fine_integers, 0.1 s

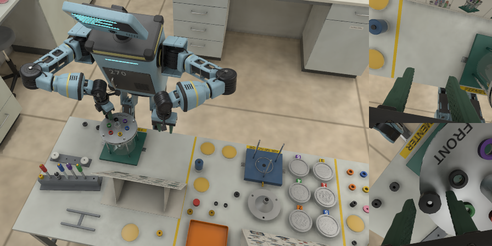R 297 -63 218, 0 0 -100, 56 83 0, 42. L 389 283 313, 0 0 -100, 0 -100 0, 45. Base. Camera 1203 547 1539, -58 -12 -81, -21 98 0
29729,-6298,21811,9119,30023,54,4220,38889,28311,31325,31405,71,66,4478,0,0,0

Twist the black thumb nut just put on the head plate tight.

29717,-6322,21838,1722,31339,67,4219,38871,28292,31393,31403,74,77,4478,2,8,-2
